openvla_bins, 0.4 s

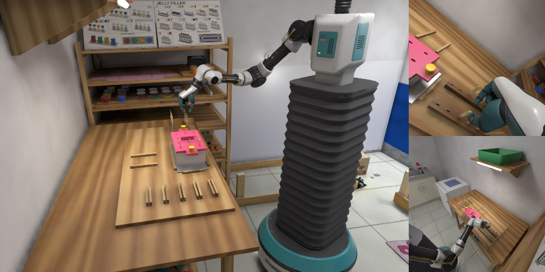R -95 -138 1526, 1 92 39, -98 9 -18, 8, tips 15 30 125, 15 63 125, 6 43 74, -10 40 66, -22 38 59. Base. Camera 630, -2 -92 -39

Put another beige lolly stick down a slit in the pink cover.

127 131 132 128 128 128 21 128 128 128 128 128 128 128 128 128 128 128 128 128 128 128 128 128 128
